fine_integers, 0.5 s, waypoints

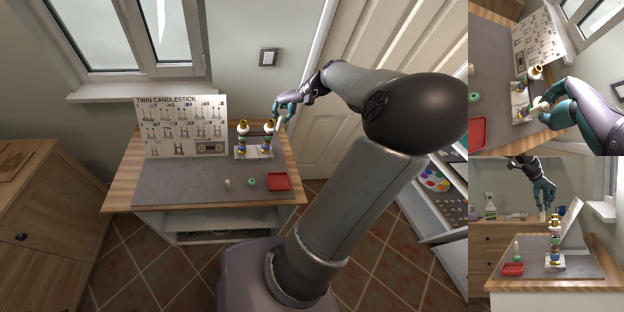R 557 -78 286, 0 0 -100, 62 79 0, 11, tips 14 34 124, 24 62 125, 6 58 124, -10 41 57, -22 41 51. Base. Head -4 52. Camera 17 148 753, 62 -4 -78, -7 -100 0
55732,-7762,28576,10235,29657,17,1149,1379,3364,12418,2362,6232,12533,630,5793,12422,-1023,4128,5675,-2182,4132,5126,0,0,0,-712,9006

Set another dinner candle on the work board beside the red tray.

51794,-10812,14450,11324,29340,16,0,1690,4371,12114,2238,5528,12295,622,5721,12359,-1019,4347,5556,-2172,4210,5050,28,-5,2,-712,9004
